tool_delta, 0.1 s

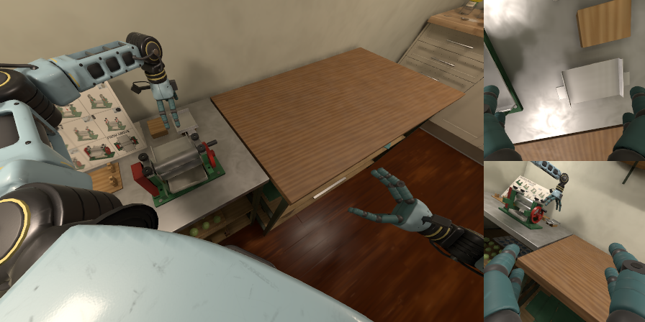R 353 426 179, -79 1 61, 54 -45 71, 112, tips 18 -65 131, 19 65 131, -19 65 131, -19 -65 131. L -271 420 509, 0 100 -1, -26 1 97, 112, tips 19 84 120, 19 -84 120, -19 -85 120, -19 84 120. Base. Head 23 56. Camera 561, 0 83 56, 100 0 0

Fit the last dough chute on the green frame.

R500500500500500500500i500500500m500500500r500500500 L497523509499500548500t500500500i500500500m500500500r500500500 B500500500
